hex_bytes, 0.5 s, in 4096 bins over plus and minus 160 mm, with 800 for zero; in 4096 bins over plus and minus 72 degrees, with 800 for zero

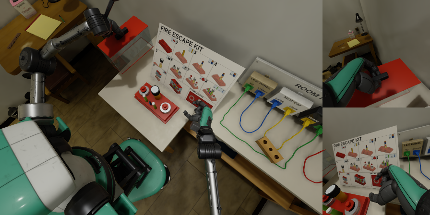R 50 618 209, -55 61 57, 71 -1 70, 27, tips 15 18 124, 15 76 126, 6 44 74, -10 40 66, -21 39 59. L -254 484 544, 30 91 29, 70 0 -71, 11, tips 15 -35 123, 23 -61 124, 6 -61 124, -10 -42 56, -22 -42 51. Base. Camera 754, -12 94 33, 99 13 0

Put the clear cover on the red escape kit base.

800800800800800800B6B8008008008008008008008008008008008008008008005259CF42973E7F99A5FFF800800800800800800800800800800800800800800800800800800
